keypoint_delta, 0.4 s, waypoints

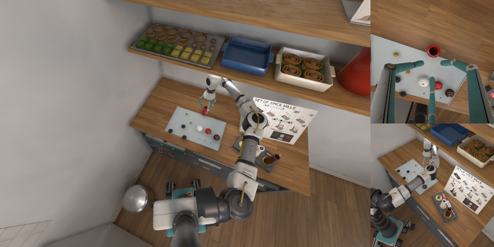R 166 894 625, -2 100 -6, 84 -2 -55, 52, tips 0 -32 199, 28 16 199, -28 16 199. Base. Camera 1013, 0 88 48, 100 0 0

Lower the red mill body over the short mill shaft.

R504504545500500502500500502t500500499i500500500m501500500 B500499500
